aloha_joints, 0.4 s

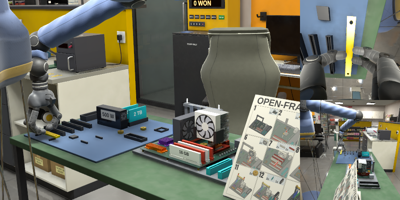R joints 81 11 -116 106 -65 -17 29, 559 73 33, 1 0 -100, -90 43 -1, 13, tips 0 -20 159, 15 15 160, -15 15 160. Torso joints 919. Base. Camera -961 -948 577, 91 34 -24, 34 -94 -4
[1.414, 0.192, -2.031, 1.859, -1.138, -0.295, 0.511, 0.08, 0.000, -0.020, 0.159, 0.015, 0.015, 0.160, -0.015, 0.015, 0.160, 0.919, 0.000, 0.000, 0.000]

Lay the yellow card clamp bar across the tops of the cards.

[1.437, 0.191, -2.028, 1.876, -1.145, -0.277, 0.527, 0.00, 0.000, -0.013, 0.156, 0.015, 0.010, 0.158, -0.015, 0.010, 0.158, 0.919, 0.000, 0.000, 0.000]
